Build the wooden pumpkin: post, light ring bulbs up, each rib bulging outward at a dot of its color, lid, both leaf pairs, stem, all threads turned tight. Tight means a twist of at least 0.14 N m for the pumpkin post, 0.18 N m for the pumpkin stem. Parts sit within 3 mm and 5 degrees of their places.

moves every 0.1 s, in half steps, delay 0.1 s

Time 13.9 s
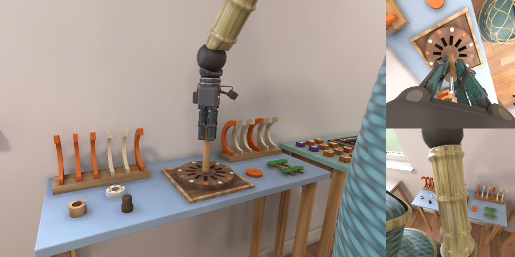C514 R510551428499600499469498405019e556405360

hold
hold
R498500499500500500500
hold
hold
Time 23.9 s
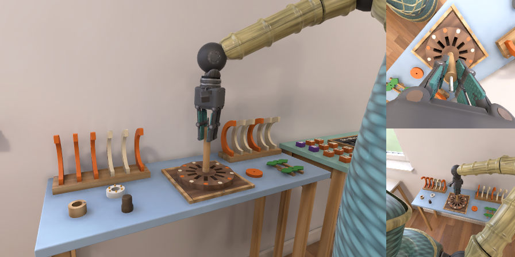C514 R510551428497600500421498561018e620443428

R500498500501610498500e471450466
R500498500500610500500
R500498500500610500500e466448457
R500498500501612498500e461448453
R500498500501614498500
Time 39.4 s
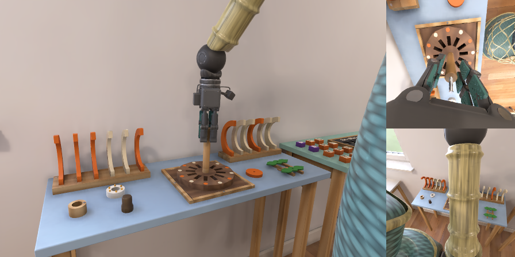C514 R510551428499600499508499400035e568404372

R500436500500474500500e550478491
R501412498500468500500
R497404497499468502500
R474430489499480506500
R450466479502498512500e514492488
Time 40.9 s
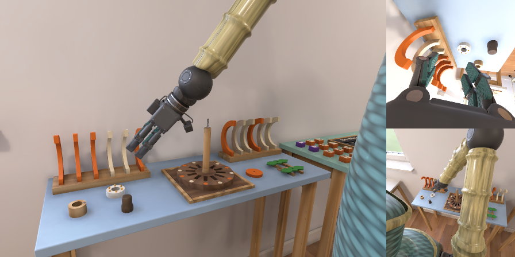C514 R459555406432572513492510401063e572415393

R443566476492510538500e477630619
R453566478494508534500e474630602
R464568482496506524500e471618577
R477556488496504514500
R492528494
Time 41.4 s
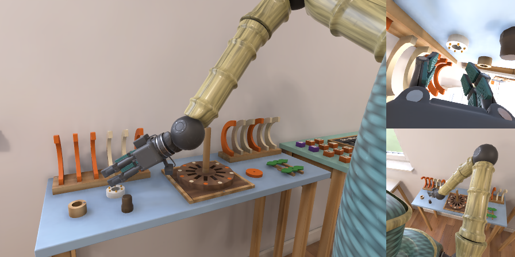C514 R446572400416551516482501402063e563446419

hold
hold
hold
R494508504
R489514506
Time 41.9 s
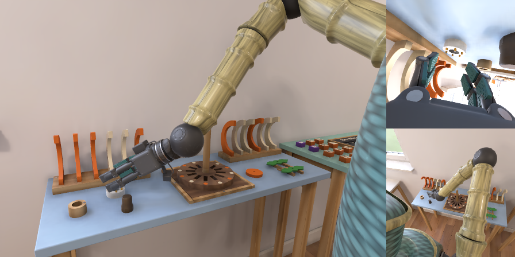C514 R445574400415550516482500402063e562451422

R492520503
R497524501
R500520500
R500516500
hold
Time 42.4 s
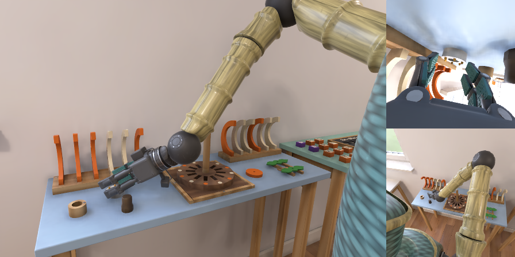C514 R444580401415550516482500402063e560456424

R501504498
R501500498502500501460
R500500500500500500460
R500500500500500500460
R500500500500500500490
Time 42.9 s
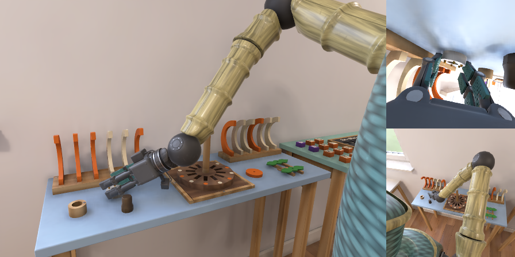C514 R444581401415550516481500402049e560458425

R498500499500500500490
R498500499500500500490
hold
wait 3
R508464501500498500500e519468491
R519428506e545436482
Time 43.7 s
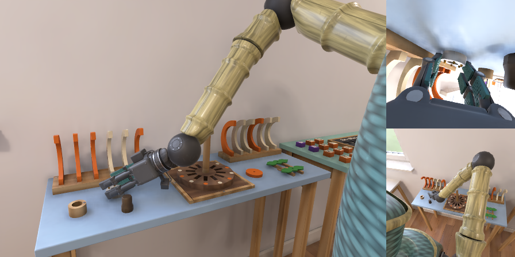C514 R444581401415550516482501402049e560458425

R541406515500494500500e580426486
R559402525500492500500
R570404530500490500500
R576408530500488500500
R580410532500488500500
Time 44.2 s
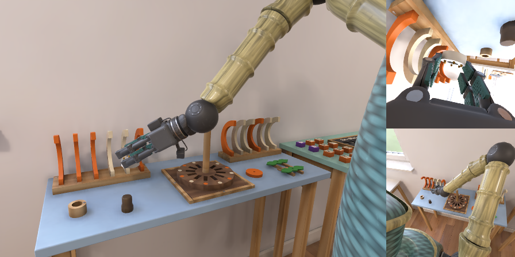C514 R456557406414550512487501401049e584440422

R584414534500490500500e651472493
R585418534498490499500e653482487
R587418535498488499500e657496484
R589424536500488500500e656510482
R592426539500488500500
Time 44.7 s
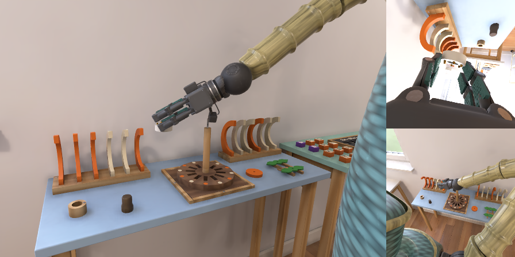C514 R479534415413550502498501400049e626434421

R594434540500490500500
R596442541500490500500
R584468534500492500500e613548481
R563498527
R534540517500498500500
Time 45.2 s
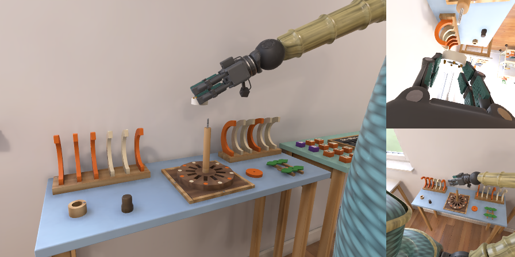C514 R505518425413549494507501400049e664443414

R510572507
R501580503
R500568500
R501538498
R501512498
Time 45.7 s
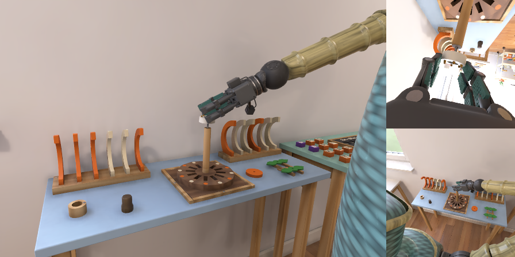C514 R509534428413549494508501400049e667454420

hold
hold
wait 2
R498498499
hold
hold
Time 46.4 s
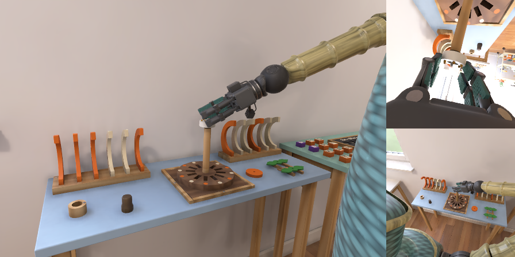C514 R509536428413549494508501400049e667455421

hold
R500502500
R502504501501500498500
R502508501
R500508500
R500510500
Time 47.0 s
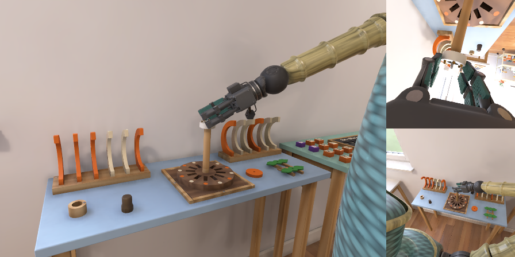C514 R510537428414550494508501400049e667455421

R500510500
R498508499
hold
hold
hold
R501526498
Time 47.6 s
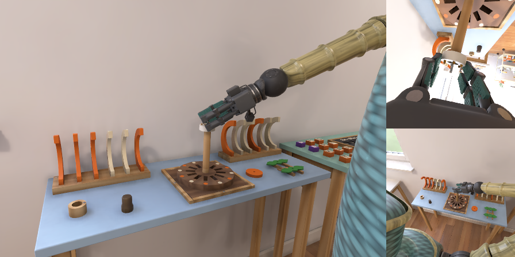C514 R510539428414550494508501400049e666456422

R500552500
R499564502
R498564499
R499564497
R498566499
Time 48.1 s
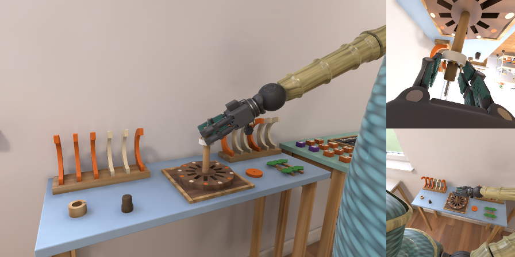C514 R510552428414550494508501400049e664464427

R498566499
R497564501
R499560502
R500550500
R500532500
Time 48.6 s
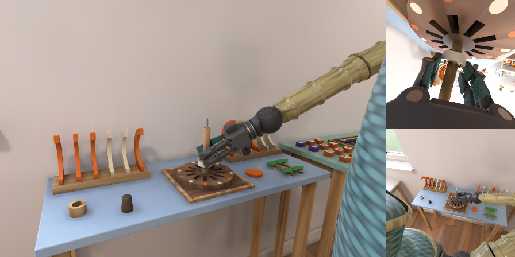C514 R509570428414550494508501400049e661478434

R498516499
hold
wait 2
R500498500500500500515
hold
hold
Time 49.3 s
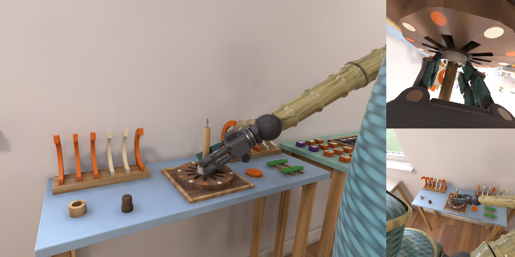C514 R509574428414550494508501400049e661482436

R498500499
hold
hold
hold
hold
R509482499
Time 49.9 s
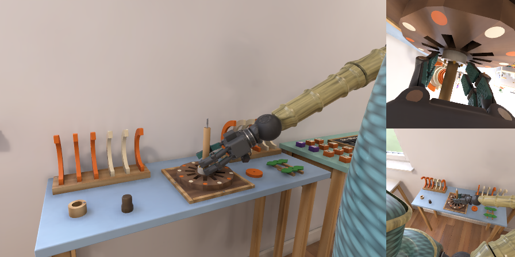C514 R509574428414550494508501400064e661482436

R525450502
R539424501
R543418501
R540420502e559458449
R535422504505496498500e554462451
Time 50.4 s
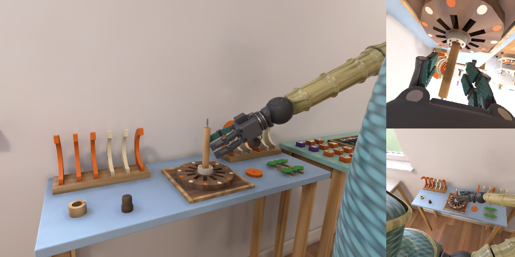C514 R518558429414550494508501400064e671472427

R533422503511494494500e545458452
R530422502512492492500e542464453
R511418505526482485500e513452464
R486412512544470473500e467418475
R448422515554458466500e413396495
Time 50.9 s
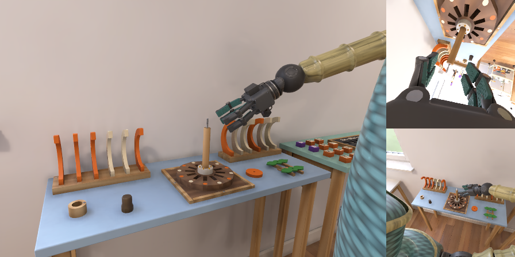C514 R524536430419558494520517404064e682462415

R414442513554450465500e368398513
R395464512553446464464e342414524
R388482513551440463500e330434527
R385496514546434463500e318456529
R379506513541430461500e312476528
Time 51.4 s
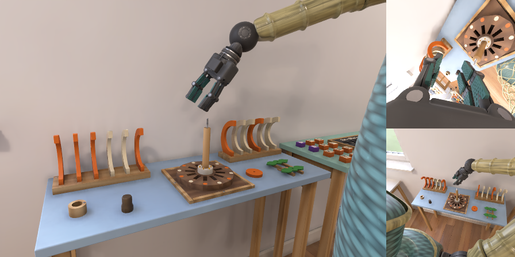C514 R500525434447585496572542445033e647437418

R376514510536426461500e307496524
R379524509530424461500e308514516
R384534511524422460500e309532510
R387546510517422461500e312548502
R405556509509436469500e340552497
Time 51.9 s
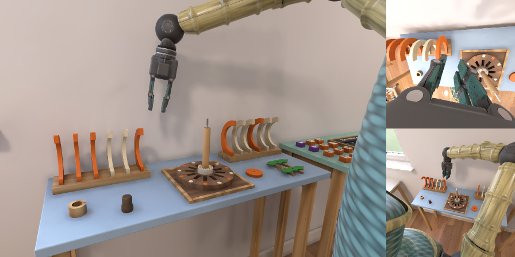C514 R466531437486599498597514520028e593439423

R435558505506460481500e392546497
R468546504504480491500
R491522505
hold
hold
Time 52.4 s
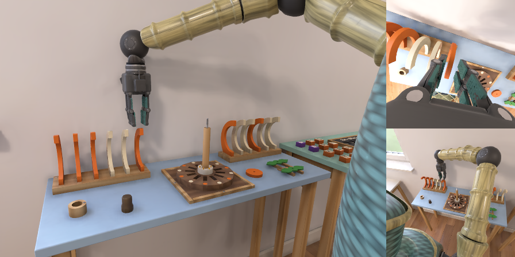C514 R454542438501600499589499546028e566449423

hold
R500500500
hold
hold
R502500501
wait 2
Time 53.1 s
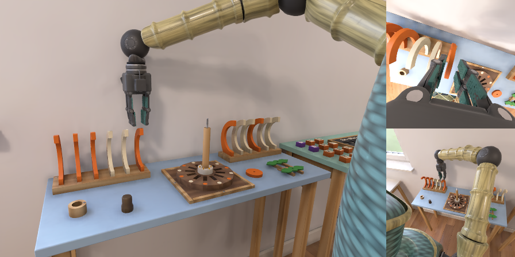C514 R454542438500600500589500546028e567449423

hold
R494506504
R490514509499502502500
R493526506
R499534502
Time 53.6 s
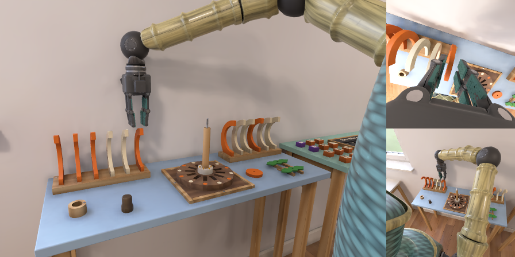C514 R453544439500600500589500545028e566450423

R500538500e494518508
R500536500e494518508
R500528500e496512505
R501516498e497508503
R501508498e499504502
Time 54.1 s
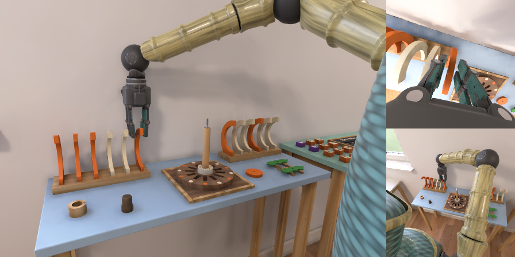C514 R453553440500600499589501545028e564454425

R500504500e499502502
hold
hold
R501500498502500501472
hold
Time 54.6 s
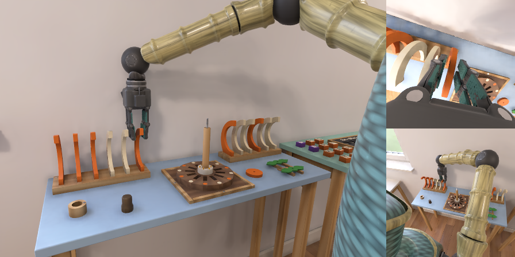C514 R453554440499600499589501545028e564455425

hold
hold
hold
hold
R498464499
R500424500500498500500e514472488
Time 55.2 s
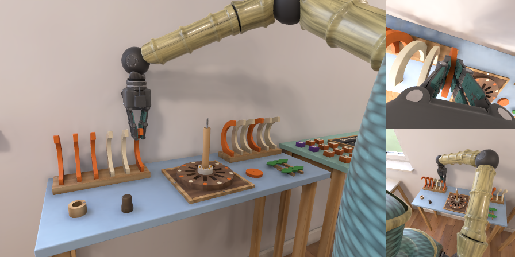C514 R453555440499600500589501545011e564454425

R505394498500490500500e523466488
R513390495498478499500e529464488
R529396488498448499500e545470497
R546406483498418499500e563482510
R561420480498402499500e573490518
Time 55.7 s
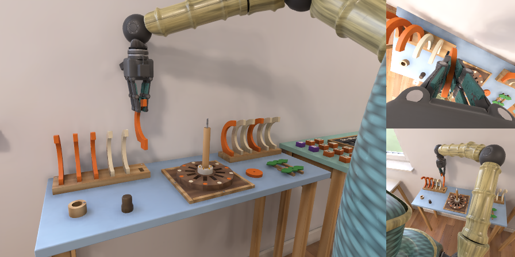C514 R456529439499600500578501563011e572445423

R566432478498398499500e574498521
R569442475499398497500e576504520
R575446473499396497500e578508520
R579450473498396499500e579510519
R581456474498398499500e579516519
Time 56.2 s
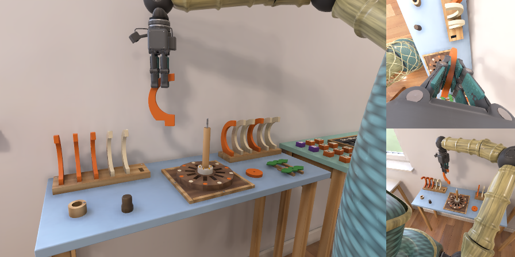C514 R474510432500600500494500600011e594445428

R582464472499398497500e577522518
R584470471497396497500e578524516
R587474470497396497500e578528516
R589480471498398499500e579534514
R589492471498398499500e579540514
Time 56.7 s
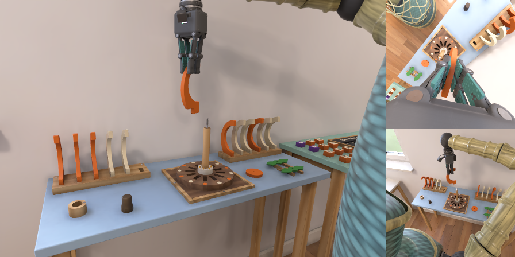C514 R498500425500600501414500550011e616450433

R589502471498398499500e577544513
R586516472499396497500e575550513
R583534474497396497500e571558513
R570560480496398498500e562566513
R552584485498406499500e550570515
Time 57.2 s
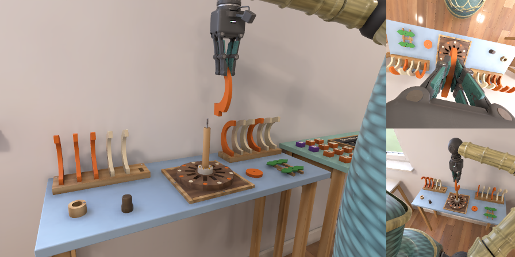C514 R522502418499600502410500456011e638463436

R527604492498434499500e528566516
R504616500498464499500e510558517
R493620506498484499500e499552517
R491614505500496500500e496546515
R492594503e494538513
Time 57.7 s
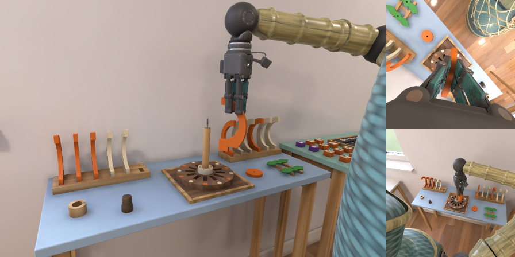C514 R528530416500600500445500417011e645480441

R493570501e496530509
R496536500
hold
R500498500
hold
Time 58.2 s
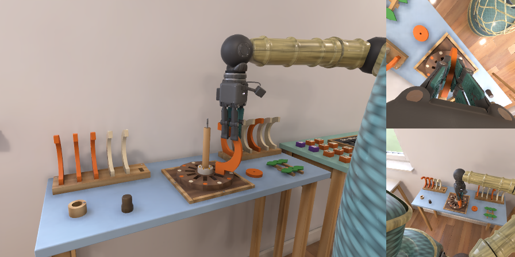C514 R527546417499600501445500417011e644486443

hold
R496502498
R493504497
R493508497
R496510498
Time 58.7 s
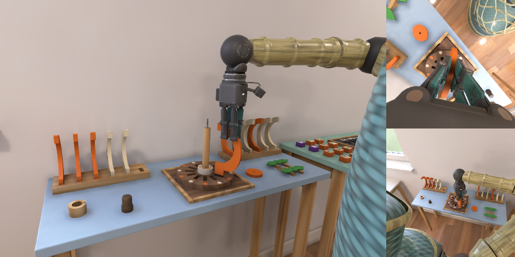C514 R526547417499600501445500417011e643486443

R500510500
R500510500
R500510500
R499512497
R499512497
